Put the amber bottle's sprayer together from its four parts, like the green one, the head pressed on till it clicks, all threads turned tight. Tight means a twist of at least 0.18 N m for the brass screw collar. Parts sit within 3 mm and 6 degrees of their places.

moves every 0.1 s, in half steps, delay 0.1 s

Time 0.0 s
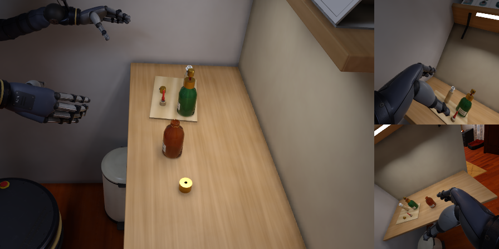C540 R439630423528550582593508463096t515488623i521606624m504606625r487607622l472604602e354668380 L452651557583538460447533422096t515512623i521394624m504394625r487393622l472396602e326674567

hold
B504500495
B515500481
B530499463
R509504493 L511504495 B543498448
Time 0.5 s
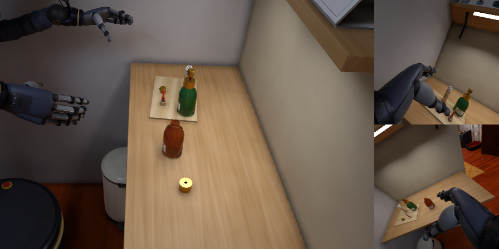C540 R440629417533550580591508458096t515488623i521606624m504606625r487607622l472604602e354668377 L460650549581538455443533425096t515512623i521394624m504394625r487393622l472396602e337674566

L515504490 B551497439
B554497435
B552497438
R492498501 B545498446
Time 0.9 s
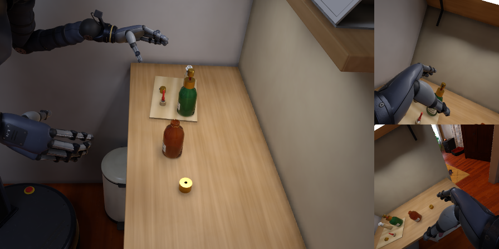C540 R449630391545550574583509444096t515488623i521606624m504606625r487607622l472604602e355668369 L490651519572539443431533435096t515512623i521394624m504394625r487393622l472396602e364674558

B534499460
L495498505 B519499478
R497496506
L491496511
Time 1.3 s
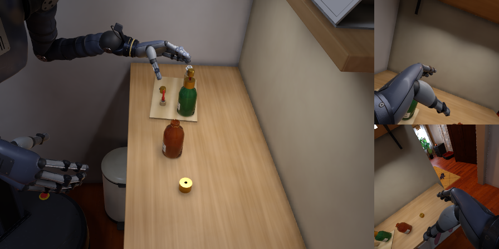C540 R450630375552550569577509436096t515488623i521606624m504606625r487607622l472604602e355668362 L505651498566539436425533443096t515512623i521394624m504394625r487393622l472396602e388674548

hold
R500500502
hold
L503502496
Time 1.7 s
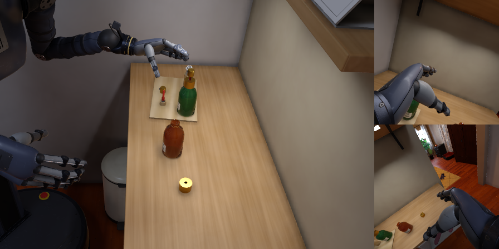C540 R450630377552550569577508436096t515488623i521606624m504606625r487607622l472604602e355668362 L503651500567538436425533442096t515512623i521394624m504394625r487393622l472396602e387674549

hold
hold
hold
hold
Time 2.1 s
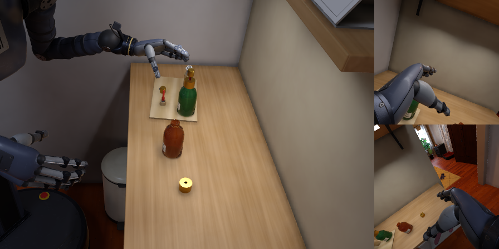C540 R450630377552550569577508436096t515488623i521606624m504606625r487607622l472604602e355668362 L503651500567538436425533442096t515512623i521394624m504394625r487393622l472396602e387674549

hold
Li499500500m500507500r500502500
Li497500500m500533494r500520501l501508504
Li495500500m501555473r501551487l503537506
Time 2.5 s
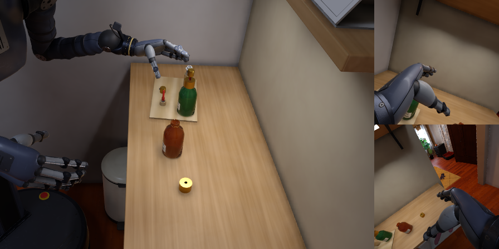C540 R450630377552550569577508436096t515488623i521606624m504606625r487607622l472604602e355668362 L503651500567538436425533442096t515512623i520394624m504408625r487400622l472398603e387674549

Lm502549457r502561457l507561486
Li497500500m502525462r502539448l506551460
Lm501507480r502513465l504524457
Lm500502493r501501489l500504474
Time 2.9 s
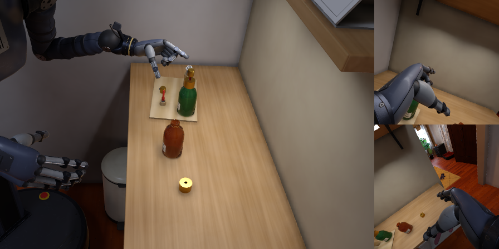C540 R450630377552550569577508436096t515488623i521606624m504606625r487607622l472604602e355668362 L503651500567538436425533442072t515512623i515395624m506456581r490460575l479461578e387674549

Lm500500495r500500498l500499490
R502502502t500503501i500497501m500496500r500496500l500497501 Lt500496501i500508501m500500496r500499496l500499495
R510510513t500509502i500496501m500497500 L508504503t500488501i500516501
R522520530502498498500t500503501i500498501m500497500l500499501 L515506508500498502500t500487501i500515501
